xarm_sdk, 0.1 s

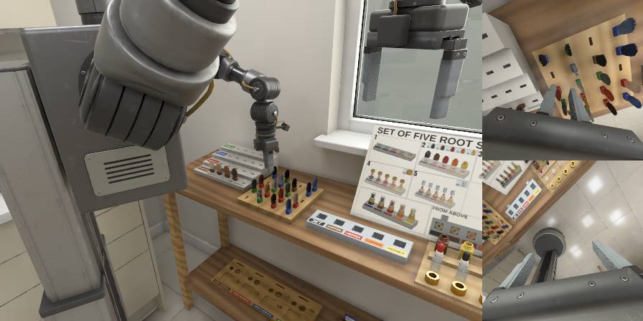R 431 -325 471, 0 0 -100, 0 -100 0, 110. L 509 257 103, 6 -1 -100, -11 -99 0, 25. Base. Camera 54 -639 584, 33 85 -41, 92 -38 -6
right.set_servo_cartesian([430.6, -324.6, 471.3, -180.0, 0.0, 0.0])
right.set_gripper_position(850)
left.set_servo_cartesian([508.8, 257.0, 103.0, 180.0, -3.3, -6.6])
left.set_gripper_position(191)
base.move(0.0, 0.0, 0.0)

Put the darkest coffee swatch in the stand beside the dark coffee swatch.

right.set_servo_cartesian([430.3, -324.1, 471.5, -179.9, 0.0, -0.1])
left.set_servo_cartesian([533.2, 227.3, 102.8, 179.8, -2.4, 8.0])
